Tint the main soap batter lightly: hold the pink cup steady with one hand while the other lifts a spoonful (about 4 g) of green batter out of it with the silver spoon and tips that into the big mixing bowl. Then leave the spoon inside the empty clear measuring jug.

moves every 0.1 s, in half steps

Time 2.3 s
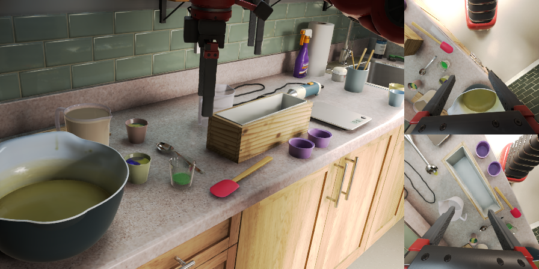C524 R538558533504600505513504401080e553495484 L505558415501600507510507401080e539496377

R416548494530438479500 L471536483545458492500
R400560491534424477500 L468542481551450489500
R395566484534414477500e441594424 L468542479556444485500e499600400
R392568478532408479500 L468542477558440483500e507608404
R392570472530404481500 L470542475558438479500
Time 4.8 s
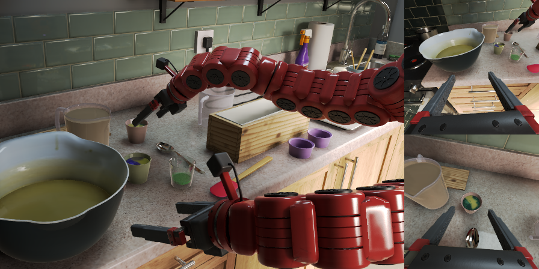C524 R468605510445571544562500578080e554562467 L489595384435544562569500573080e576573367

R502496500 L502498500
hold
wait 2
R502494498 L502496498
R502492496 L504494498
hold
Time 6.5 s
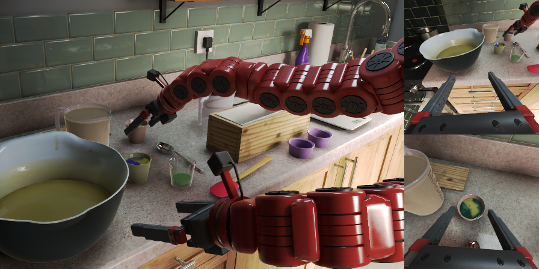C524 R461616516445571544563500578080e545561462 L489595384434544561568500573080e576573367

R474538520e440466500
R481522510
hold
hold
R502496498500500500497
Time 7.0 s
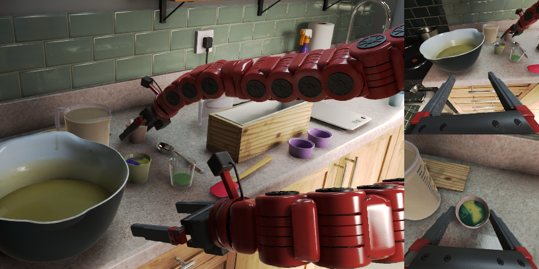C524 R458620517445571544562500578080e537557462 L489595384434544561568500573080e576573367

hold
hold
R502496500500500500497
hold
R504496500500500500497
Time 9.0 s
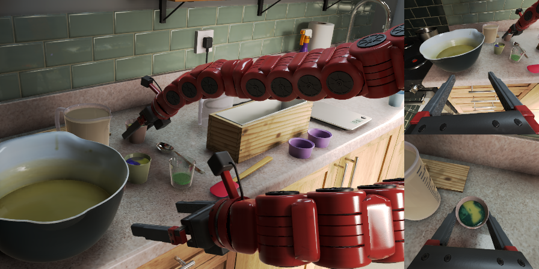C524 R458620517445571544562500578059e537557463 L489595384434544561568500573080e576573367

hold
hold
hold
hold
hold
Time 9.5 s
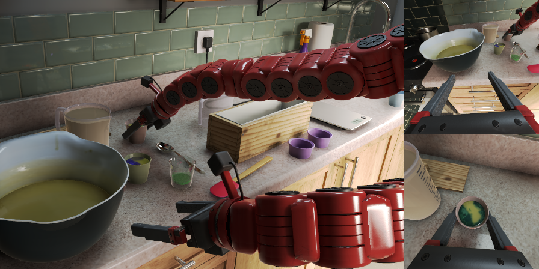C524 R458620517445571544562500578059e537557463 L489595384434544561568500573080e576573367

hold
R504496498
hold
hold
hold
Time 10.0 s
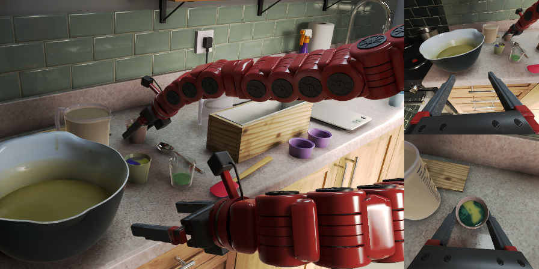C524 R458620517445571544562500578059e538557463 L489595384435544561568500573080e576573367

R504482500e508508505
R504466496e517520510
R506452480
R506446458
R509446430
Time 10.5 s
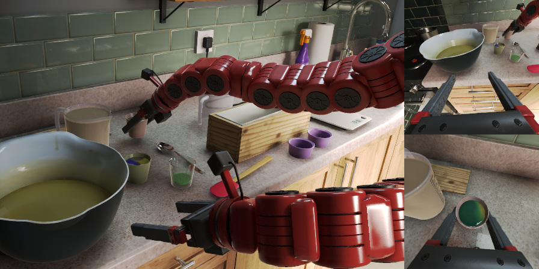C524 R458615515445571544562500578059e541561463 L489595384435544561568500573080e576573367

R513446405
R519446387
R526446376500496500500
R530446372500492500500
R536450369500490500500
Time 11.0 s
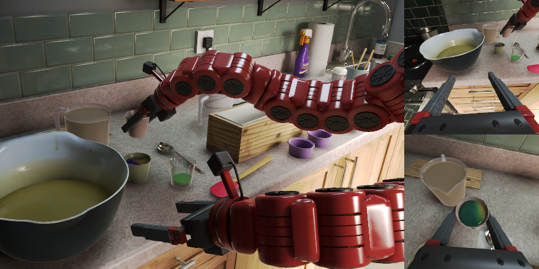C524 R462605495444571543561500579059e549565457 L489595384435544562569500573080e576573367

R537452367500488500500
R537458365500488500500
R535464365500488500500
R535476363498488500500
R535492363498488498500
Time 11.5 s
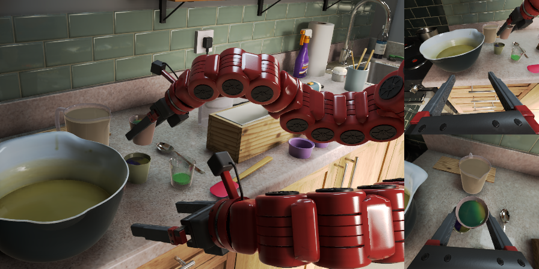C524 R469597469440570539555500584059e555568449 L489595384435544561568500573080e576573367

R533506364498486500500
R528534376500486500500
R522562392500488500500
R516582419
R509586447
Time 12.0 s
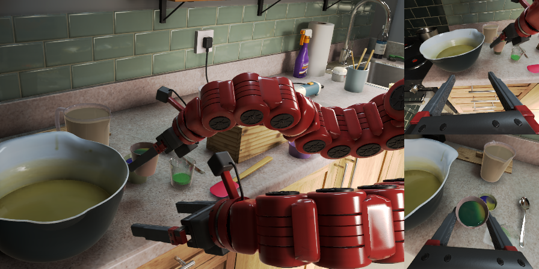C524 R474606445437570534548500588059e560574439 L490595384435544561568500573080e576573367

R507582471
R504570482500498500500
R505556492
R504542496
R502524498
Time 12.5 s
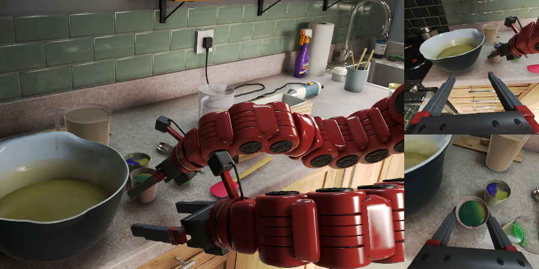C524 R474619442438571533547500588059e563580435 L489595384435544561568500573080e576573367

hold
hold
hold
hold
hold
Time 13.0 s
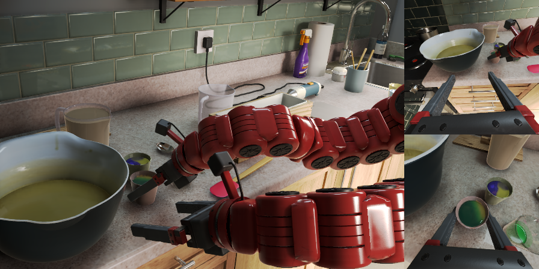C524 R474620442437570533547500588059e563581435 L489595384434544561568500573080e576573367

hold
R500498500
hold
hold
hold
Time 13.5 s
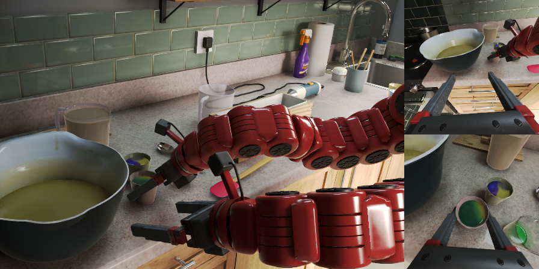C524 R474620442437571533547500588059e563581435 L489595384434544561568500573080e576573367

hold
hold
hold
hold
hold
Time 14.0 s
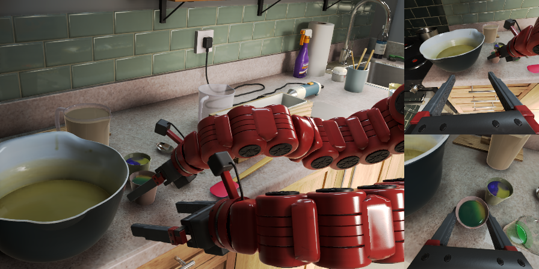C524 R474620442437571533547500588059e563581435 L489595384435544561568500573080e576573367

R502498502500500500521
hold
hold
hold
hold
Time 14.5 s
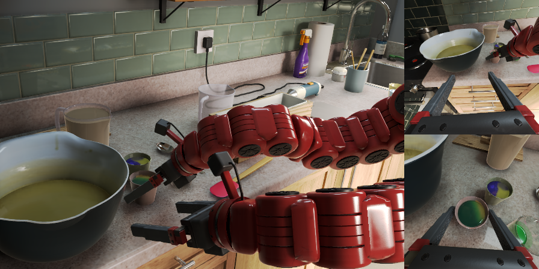C524 R474620443438571533547500588080e563581435 L489595384435544561568500573080e576573367

R502498498
hold
hold
R504494498
R511480495
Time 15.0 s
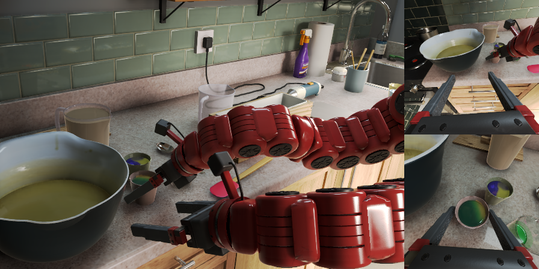C524 R474620442437571533547500588080e563581435 L489595384435544561568500573080e576573367

R521464490
R532442485
R539428490
R543424516500506498500
R542426548498512496500
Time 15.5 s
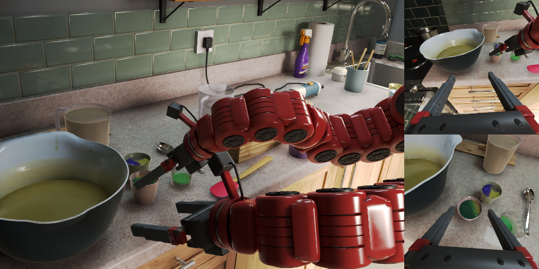C524 R480609442438571534548500588080e565578437 L490595384435544562569500573080e576573367

R538444588497518494500
R531460615493524491493
R532482634491528491500
R533494638487530491500
R542510634485530487500
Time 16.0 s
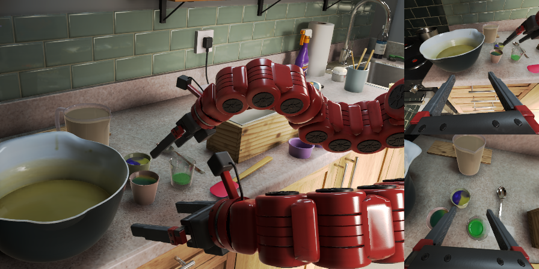C524 R486604464448576539561502579073e565573448 L489595384435544561568500573080e576573367

R546520627483528484493e498492564
R550530613484522480500e499494558
R548534593486516481493
R542530568490512483500
R534524547493508487493
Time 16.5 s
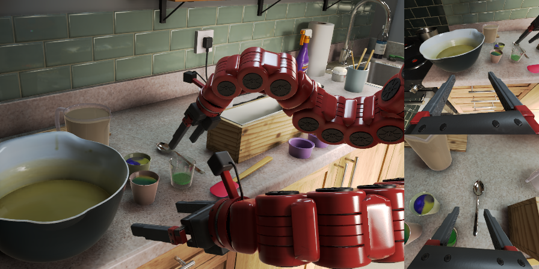C524 R495610484462585537571501570053e565572460 L489595384435544561568500573080e576573367

R523514528
R513506513498502496493
hold
R504498500500500500493
R502496498500500500500
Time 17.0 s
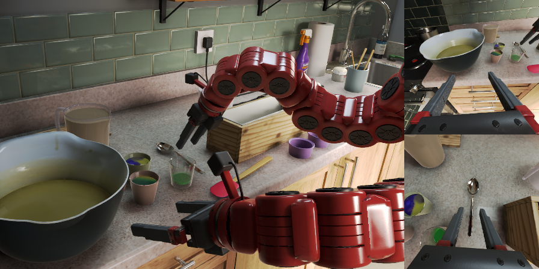C524 R497611486465586536572500569038e566572462 L489595384435544561568500573080e576573367

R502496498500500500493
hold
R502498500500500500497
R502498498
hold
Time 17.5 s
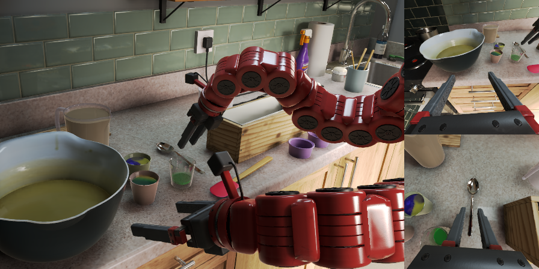C524 R497611486465586536572500569028e566572462 L489595384434544561568500573080e576573367

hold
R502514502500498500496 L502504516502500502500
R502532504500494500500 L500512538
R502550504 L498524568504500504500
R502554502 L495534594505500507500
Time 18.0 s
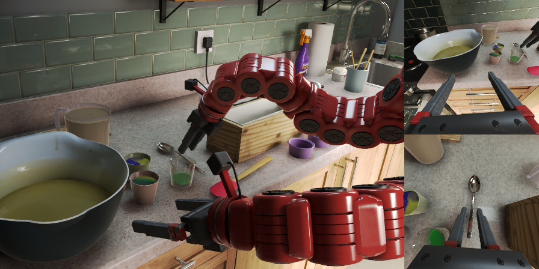C524 R497616487465587535571500571024e567573462 L489597390434542562569500573080e577574370

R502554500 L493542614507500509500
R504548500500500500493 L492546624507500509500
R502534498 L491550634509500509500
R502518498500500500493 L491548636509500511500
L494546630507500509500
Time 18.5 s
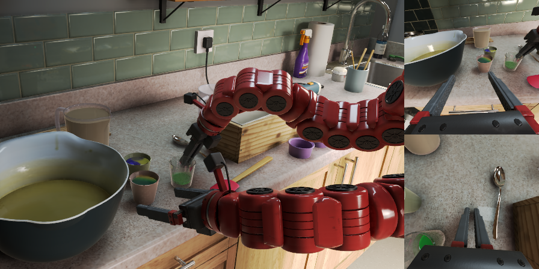C524 R497624487465587535571500571010e569577462 L487607415432535565569500572080e582578380

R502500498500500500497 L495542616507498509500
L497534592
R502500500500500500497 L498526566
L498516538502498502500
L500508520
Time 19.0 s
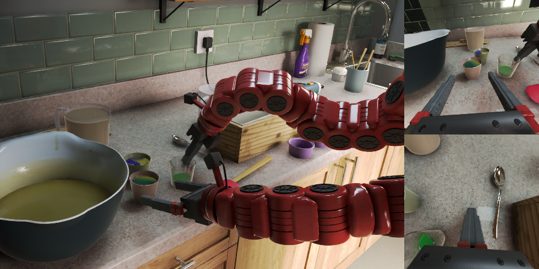C524 R497624487465587535571500571000e569577462 L486613431431531565569500573080e583582384

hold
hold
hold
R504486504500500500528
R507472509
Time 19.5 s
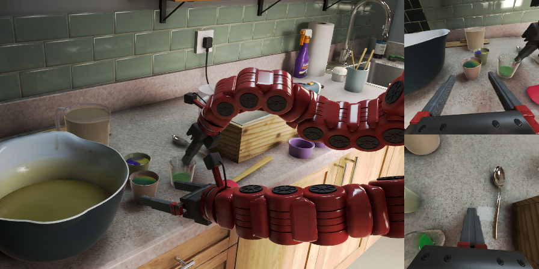C524 R497624487465587535571500571000e569577462 L486613432431531565568500573080e582582384

R516458524
R529454539500502500500
R537464554
R541476560500504500500
R537486554
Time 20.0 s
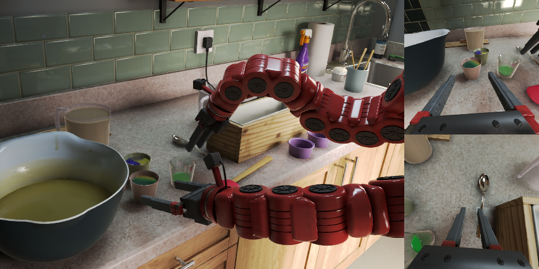C524 R502617496465587536572500570028e572575468 L486613432431531565568500573080e583582384

R530492543
R520496526
hold
hold
hold
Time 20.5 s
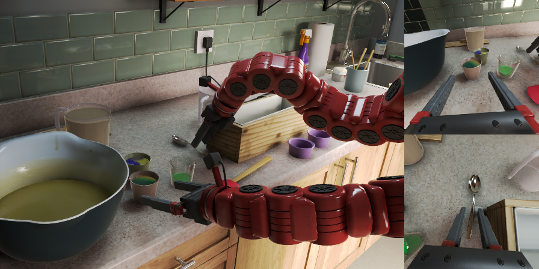C524 R505617500465587536572500569028e575574471 L486613432431531565568500573080e582582384

hold
R504512500500502500496
R504528502
R504538500
R502538500502500502500
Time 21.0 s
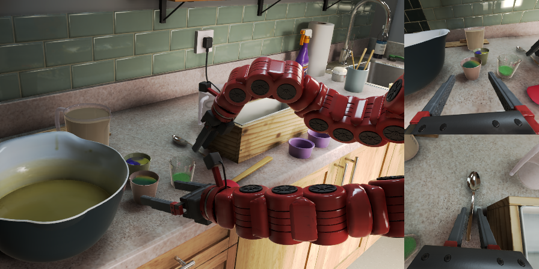C524 R505621501466587536573500569024e576576471 L486613432431531565568500573080e582582384

R502526498
hold
hold
R502500498500500500495
hold
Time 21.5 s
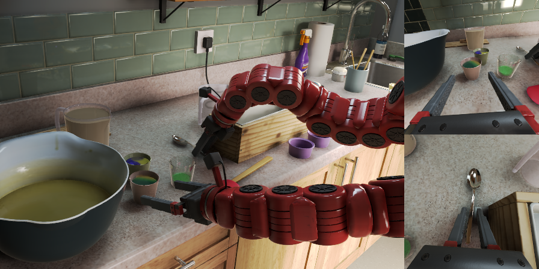C524 R506624501465586537573500569022e577578471 L486613432431531565568500573080e582582384

R502498498500500500495
R502498498500500500495
hold
R502498498500500500495
hold
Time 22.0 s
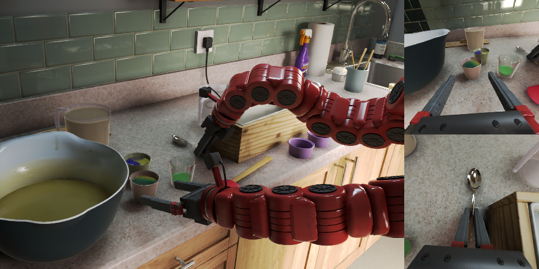C524 R506624501465586536572500569010e577578471 L486613432431531565568500573080e582582384

R502498498500500500497
hold
hold
hold
R502498498500500500497
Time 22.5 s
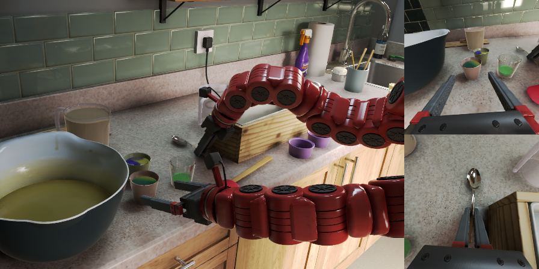C524 R506624501465586536572500569008e577578471 L486613432431531565568500573080e582582384

hold
hold
R498490496 L491502511
R497480494 L478506522
R493464491e482488494 L467510535
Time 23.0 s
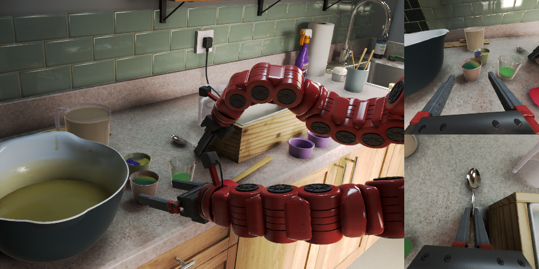C524 R505623500465587536572500569008e576577470 L484614434431531565569500573080e581582384

R491454489 L460514538
R491446489 L462516541
R491442489 L460516536
R491444489 L465520531
R493450487 L470522523500500498497
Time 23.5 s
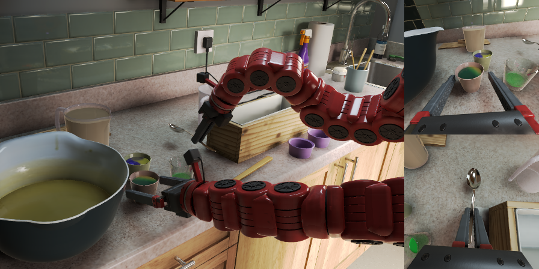C524 R503613498465586536572500569008e573573470 L476617442431530566569500572080e568581378

R495458489 L479512514
R495464491 L487502507
R499476494 L496494504500498500497
hold
L504496498500500500497
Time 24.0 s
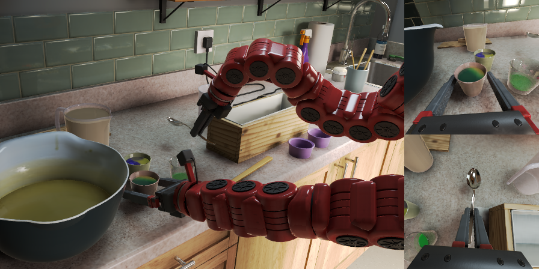C524 R502608497466587536572500569008e570570470 L473618444431531565568500573071e563582377

hold
R500496498 L502496496500500500497
hold
L502496498500500500497
R502496498
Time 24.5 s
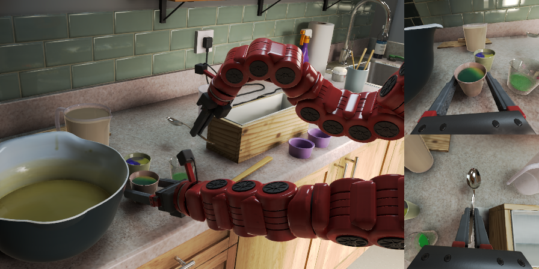C524 R502608497466587536572500569008e570570470 L473618444431531565569500573065e563581377

L502496498500500500497
hold
L504496498500500500497
hold
L502496496500500500497
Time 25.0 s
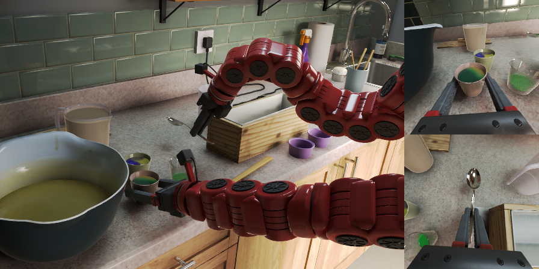C524 R502608497466587536572500569008e570570470 L473618444431531565569500573058e563581377

L502496496
L502496496500500500497
R498494496496508504500
R495490493491520509500 L502496496500500500497
R487484491482540516500
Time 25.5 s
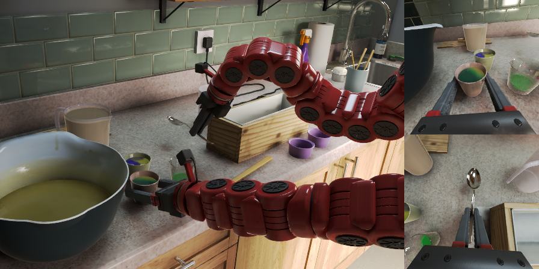C524 R501608497466587536576504565008e569570470 L473618444431531565569500573057e563581377

R481478488474558524500
R475474486463572529500 L504492498
R473470483459582532500 L504486498
R473470483455588532500e455474492 L504480498
R474468481453590530500e462460515 L502472498500500502497
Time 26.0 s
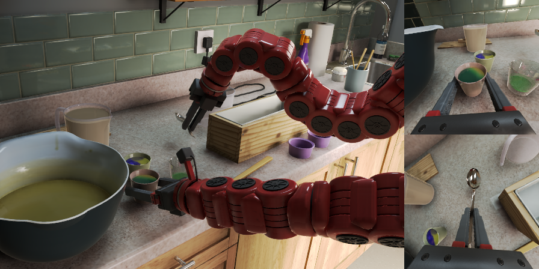C524 R496603494466589531594531516008e562568466 L473617444431531565569500573057e563580377

R476466482451592528500e469448533 L500468500
R476466480452592524500e473442536 L496466502498502502500
R476464480452594524500e469440531 L494466503496502502500
R476462480450596521500e466440525 L492470501494502501500
R476464480450598517500e464444515 L492474501492502503500
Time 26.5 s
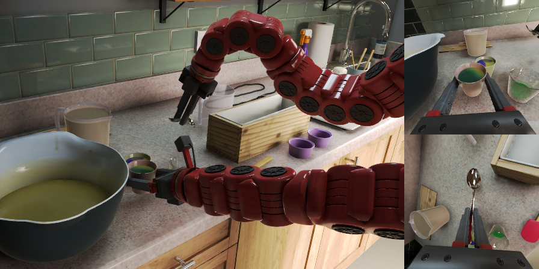C524 R491597491468592522576539448008e557557472 L472612444431532565569502572057e560575375

R478462478450598515500 L494480501490504503500
R478462478450598515500 L492480499487502505500
R480464478451596513500 L492484497487502505500
R480464478453596512500 L494484499487502505500
R482464478451596509500e485430493 L492482497489502505500
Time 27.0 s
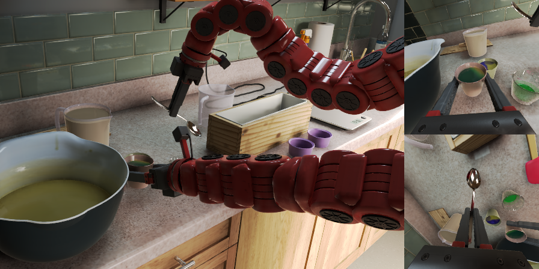C524 R486591487471595510523518404008e551548474 L470609445431535563570510571057e555568373

R484466476451596507500 L494484499490502503500
R484462476449598507500 L494484497490502503500
R484458474447600507500 L494484499490502503500
R486464475447598503500e482466496 L496484500489502505500
R488468473450598499500e482474496 L492482499489502505500
